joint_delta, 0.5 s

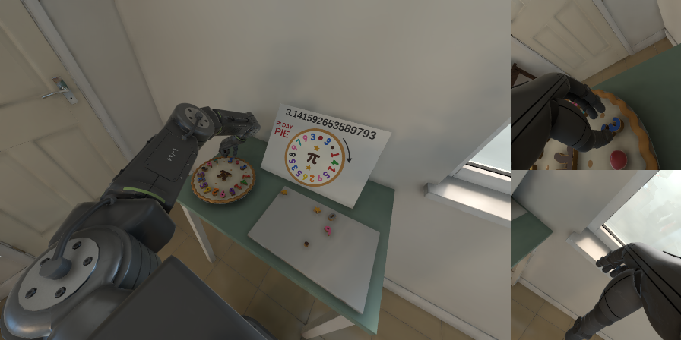R joints 140 67 -126 109 87 -66 41, 522 -318 328, 0 0 -100, 100 0 0, 81, tips 13 -10 103, 18 89 104, 3 90 105, -11 90 102, -24 88 86. L joints 94 37 -134 47 88 -81 123, 574 499 76, 0 1 -100, 37 -93 -1, 22, tips 12 -22 105, 20 -57 105, 6 -57 105, -8 -35 52, -18 -33 48. Torso joints 713. Base. Camera 122 47 587, 59 41 -69, 57 -82 0

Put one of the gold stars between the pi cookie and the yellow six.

R502499497500501501500500 L530499465517525500500501t500501500i500498501m500500500r500501503l501500502 B500500500
